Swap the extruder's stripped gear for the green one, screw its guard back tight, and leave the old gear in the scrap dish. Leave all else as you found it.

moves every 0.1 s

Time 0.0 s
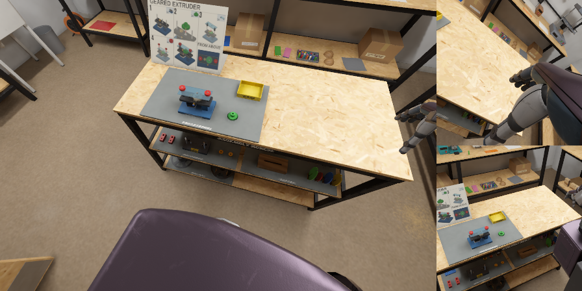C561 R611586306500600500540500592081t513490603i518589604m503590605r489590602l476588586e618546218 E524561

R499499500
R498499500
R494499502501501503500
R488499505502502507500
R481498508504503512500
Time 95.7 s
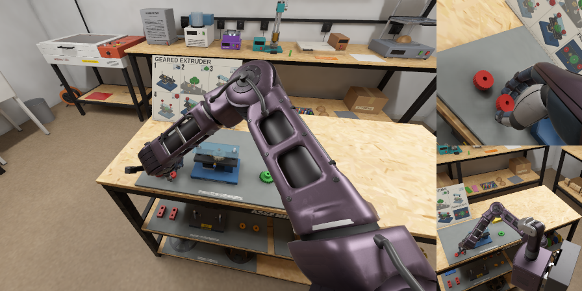C542 R462617343500600500497500600025t512521604i520558605m505559605r492536547l482535543e518534321 E476542

Rt500489500i500512500m500512500r500499501l501498502
R500500499500500500500t500491500i500508500m500508500r500498505l500499504
Rm500504500r500499504
Rt500498500r500499506l500500503
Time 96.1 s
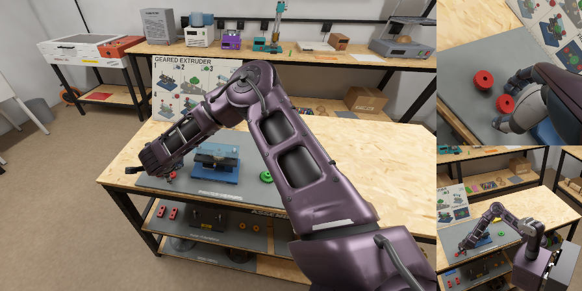C542 R462617343500600500497500600044t512511604i520568605m505568605r492534550l482533546e518534321 E476542

R499496499t500494500i500506500m500505500l500500503
R499487499t500486500i500514500m501514500r500500504
R500476499r500500502
R500464498500501500500l500500501e507476493
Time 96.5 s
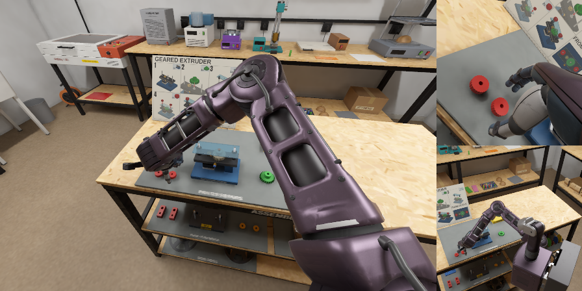C542 R462612343500600500497500600066t512500605i520579605m505579605r492534555l482533549e520531320 E476542

R500455498500502500500e508472491
R499447498500503500500l501499501e510470489
R504445500500504500500e514470488
R520454503500505499500
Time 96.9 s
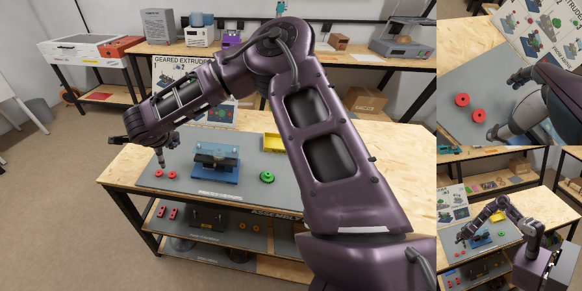C542 R462590343499600500501500600072t512497604i520581605m506582605r492534555l482533550e525518316 E476542

R537466507500505499500
R550483510500506500500
R556495511500507500500e548497496
R553499510500506499500e546500495
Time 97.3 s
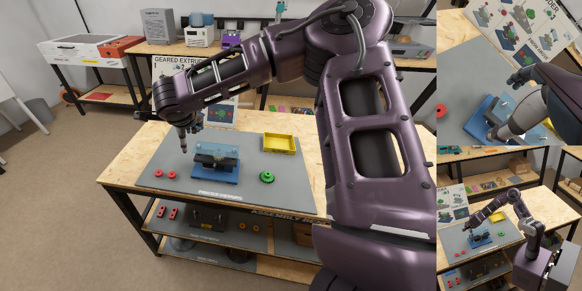C542 R482581347499600500510500599072t512497604i520581605m506582605r492534555l482532550e543513314 E476542

R546500508500505499500e540504495
R535503506500505500500e530506496
R524505504e520505497
R512504502500501499500e509503499
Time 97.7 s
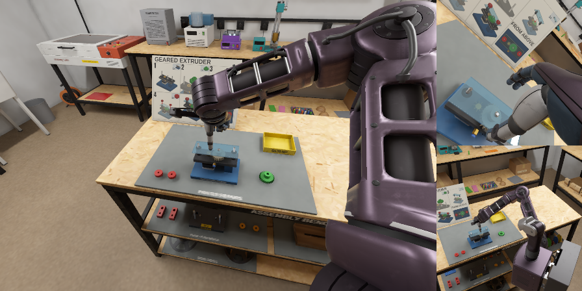C542 R499582351499600500517500599072t512497604i520581605m506582605r492534555l482532550e557515312 E476542

hold
R499500499
hold
R499501499t500502500i500499500m500499500
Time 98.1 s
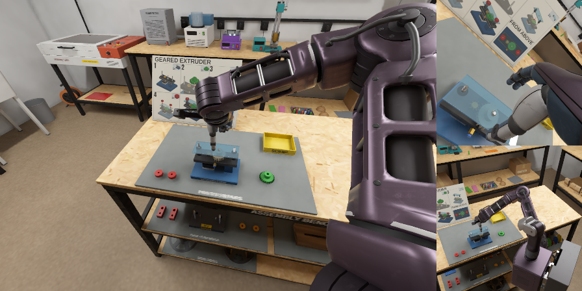C542 R500583351500600500517500599072t512497604i520581605m506582605r492534555l482532550e558516312 E476542

R499507499t501507501i499496500m500496500r500500499l500501499
R499514499t500502500i500499500m500499500r500500501l500501500
R499519499i500499500m500499500
R499520499i500501500r500500501l500500501
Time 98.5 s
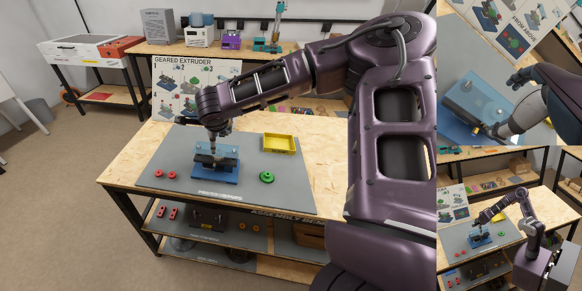C542 R500588351500600500517500599067t513500605i520579605m506580605r492534556l482533550e557518314 E476542

R499517499t500499500
R499512499
hold
hold
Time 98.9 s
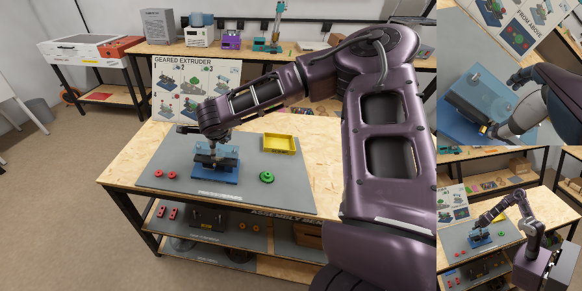C542 R499594351500600500517500599068t512499605i520580605m506580605r492534556l482533550e556521315 E476542

R500499498t500501500i500498500m500498500
Rt500505500i500495500m500495500
Ri500495500m500495500
Rt500505500i500495500m500495500
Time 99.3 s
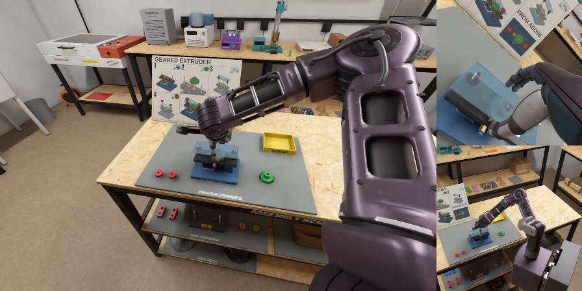C542 R500594351500600500517500599061t513503605i520576605m506576605r492534556l482533550e556521315 E476542

Rt500505500i500495500m500495500
R499500499t500505500i500495500m500495500
Rt500504500i500495500m500495500
Rt500501500i500499500m500499500
Rt500506500i500497500m500498500r500500498l500500499
Rl500500498
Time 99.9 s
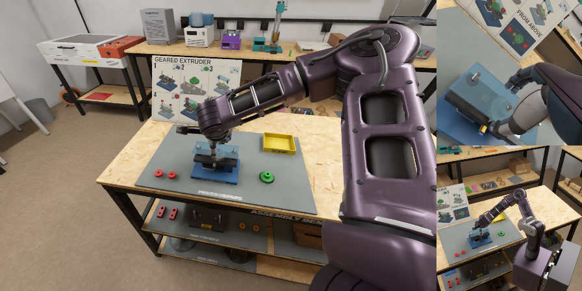C542 R499594351500600500517500599053t512506604i520572605m506572605r492534555l482533550e556521316 E476542

Rt500507500m500497500r500500497
Ri500496500l500500498
Rr500500498l501500498
Rr500500498
R499495499r500500498l500500498
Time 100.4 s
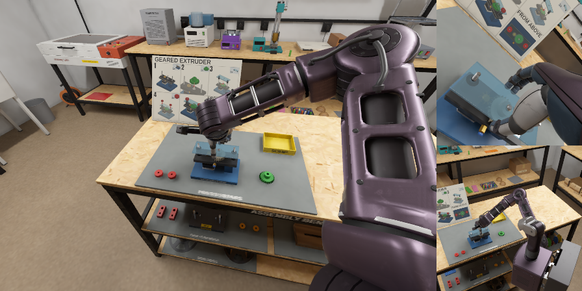C542 R499594351500600500517500599053t512506604i520571605m506572605r492534552l483533547e556521316 E476542

R499489499
R500482499e503490493
R500476499t501507500r499501499l500501499
R499473499
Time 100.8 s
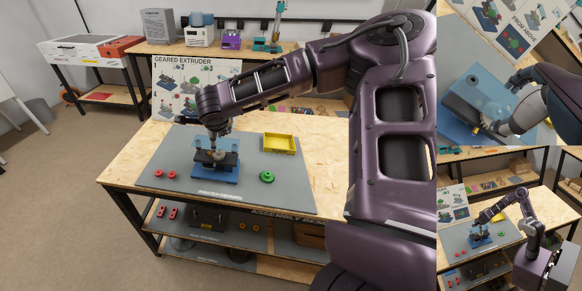C542 R500585351500600500517500599053t512506605i520571605m506572605r492534550l482534545e557517313 E476542

R499471499
R491476501
R478484504
R464492508
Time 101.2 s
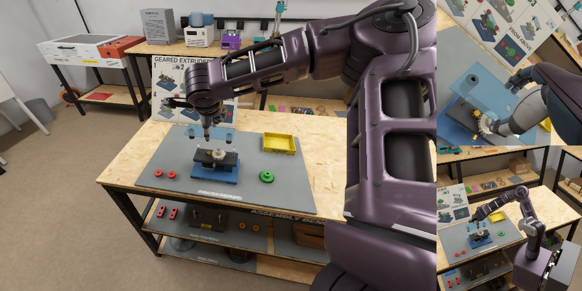C542 R493576352500600500517500599053t513506605i520571605m506571605r491534550l482534545e554513312 E476542

R454497510e455497507
R450500511e450500506
R448500511
R449501510
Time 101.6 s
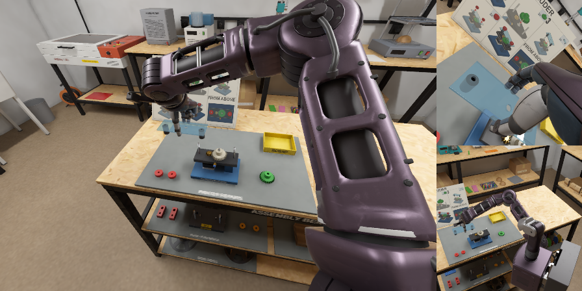C542 R472576357501600499517500599053t513506605i520571605m506571605r491534550l482534545e533514314 E476542

R450503510
R459515508
R474532505
R488543503e482522506
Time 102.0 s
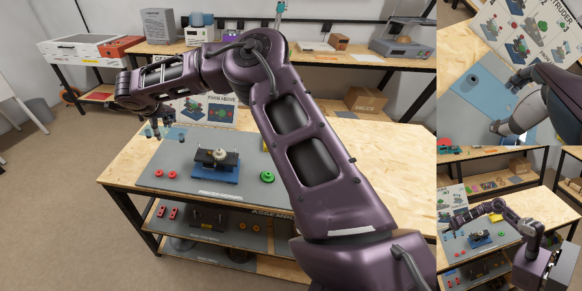C542 R457586361501600499517501599053t513506605i520571605m506571605r491534550l482534545e516522316 E476542

R497547501e489521506
R500544499
R500539498e498526508
R500531498e500525508
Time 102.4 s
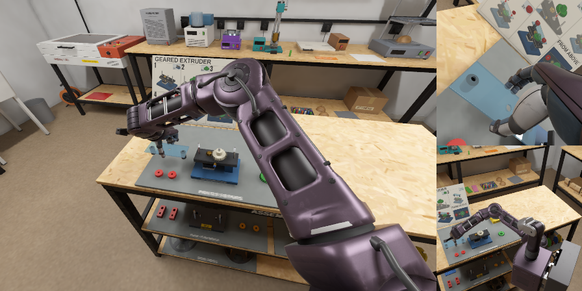C542 R456605361500600500517500599053t513506605i520571605m506571605r491534550l482534545e513533319 E476542

R500524499
R500516499
R500510498
R499504499
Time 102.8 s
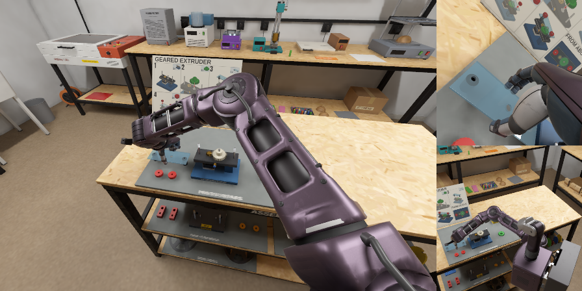C542 R456612361500600500517500599053t513506605i520571605m506571605r491534550l482534545e512539320 E476542

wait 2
Rt500506500r500501499
Rt500503500i500498500m500499500
Rt500499500i500501500m500501500r500499500
Rt500498500i500503500m500503500r500499501
Rt500496500i500505500m500505500
Rt500492500i500508500m500508500r500500502l500500501
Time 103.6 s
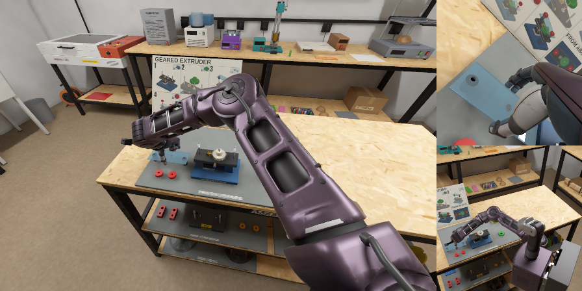C542 R456612361500600500517500599058t513504605i520574605m506574605r491534550l482534545e512539320 E476542

Rt500494500
Rr500499502l500500501
Rr500499502l500500501
R500498499t500506500i500494500m499494500r500500504l501499504
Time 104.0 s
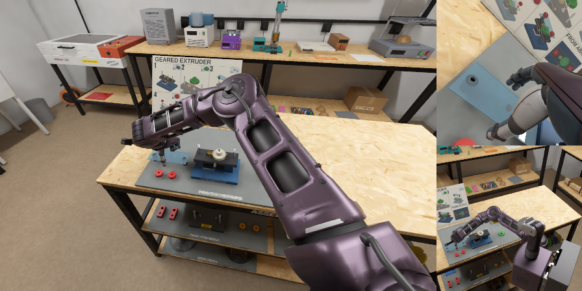C542 R456612361500600500517500599070t513498605i520580605m506580605r491533553l482534546e512539320 E476542

R500490499t500512500i500488500m499488500
R500480498t500512500i500488500m500488500
R500470498t500503500i500499500m500499500
R500463499t500506500i499497500m500498500r500500498l500500499
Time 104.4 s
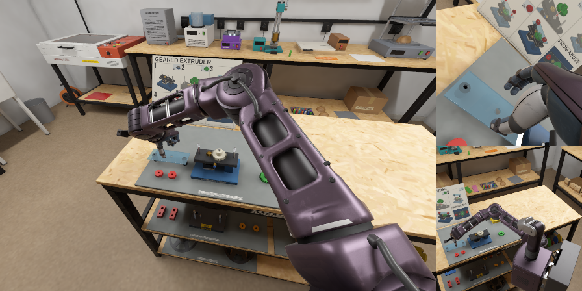C542 R456602361500600500517500599050t513508605i520571605m505571606r491534556l482533550e514535320 E476542

R500455499t500501500i500499500r500500499l500499500e506475493
R504453498t500506500i500495500m500494500r500500498l500500499e509473492
R519461494t500499500i500499500m500499500r500500501l500500501e521469493
R536473490t500505500i500498500m500498500r501500500e534468493
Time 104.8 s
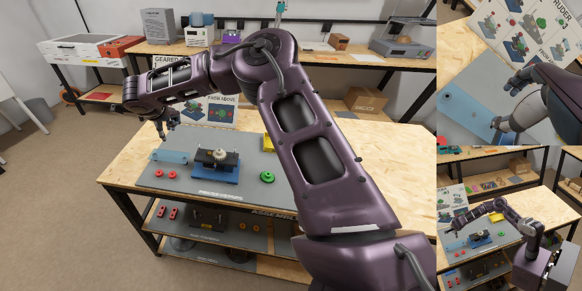C542 R462584360500600500517500599043t513512605i520567605m505567606r492534555l482533549e520523317 E476542

R546486488t500499500i500501500m500501500r500500501e543476495
R551495487e549485496
R553500487i500501500e551491496
R552501487e550495494
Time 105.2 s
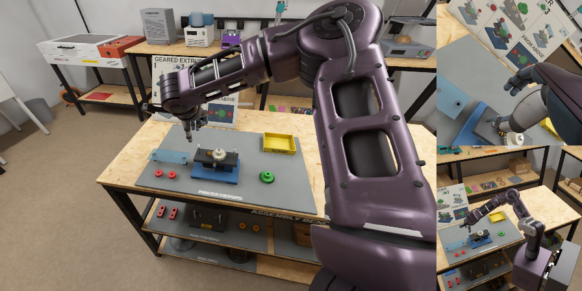C542 R484582355499600501517499599044t513512605i520568605m505568606r492534555l482533550e540515315 E476542

R546500487
R540501489
R530504492
R520507494
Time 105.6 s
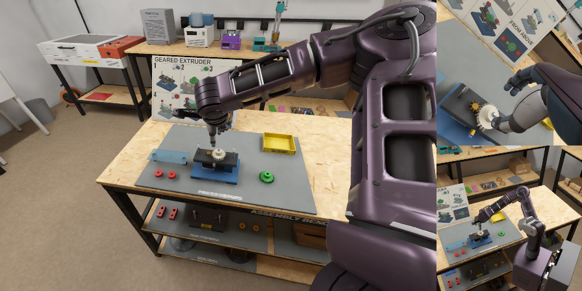C542 R500583351500600500517500599044t513511605i520568605m505568606r492534555l482533550e557515312 E476542

R509505496
R502502498
hold
hold
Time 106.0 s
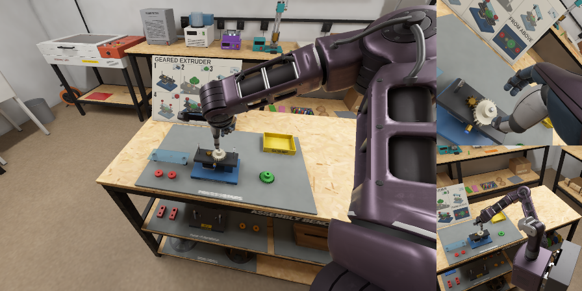C542 R502584350500600500517500599044t513511605i520568605m505568606r492534555l482533550e560516312 E476542

R499507500t500501500m500499500
R499516499t500506499i500497499m500497499
R499521499t500503500i500497500m500497500
R500522499t500505499i500497500m500497499e495508506
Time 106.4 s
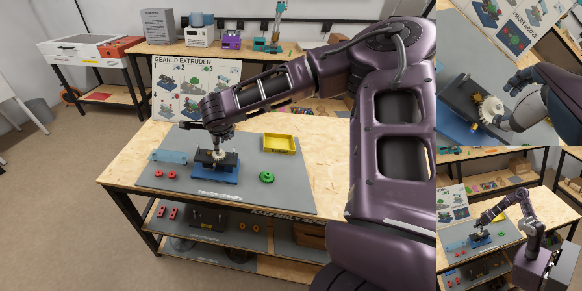C542 R502591351500600500517500599038t513515604i520565605m505565605r492534555l482533550e559519314 E476542

R500518499t500499500i500500501m500500501
R499513499i500499500m500499500
hold
R500501499
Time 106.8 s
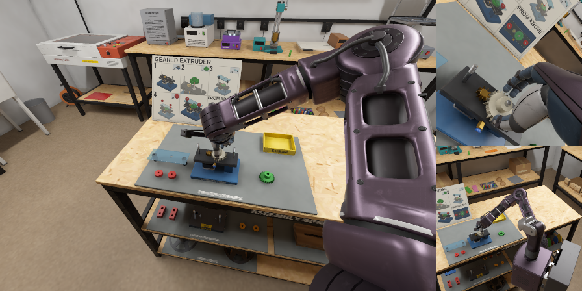C542 R502596351500600500517500599037t513514604i520564605m505564605r492534555l482533550e557521315 E476542

hold
Rt500504500i500495500m500495500
hold
Rt500504500i500495500m500495500
Rt500504500i500495500m500495500
